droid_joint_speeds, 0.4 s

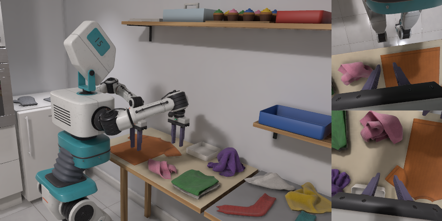R joints 112 34 -120 84 -69 76 -137, 526 -214 876, -1 0 -100, 0 100 0, 50. L joints 102 -6 -95 99 101 -82 103, 302 -103 878, 0 0 -100, 0 100 0, 45. Torso joints 288. Base. Camera -621 -1211 1514, 69 67 -28, 70 -71 4

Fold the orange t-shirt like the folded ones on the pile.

[-0.18, -0.19, 0.01, -0.20, -0.04, -0.10, 0.01, 0.63, -0.11, -0.05, -0.12, 0.02, -0.13, 0.10, 0.07, 0.69, 0.000, 0.000, 0.000, 0.000]
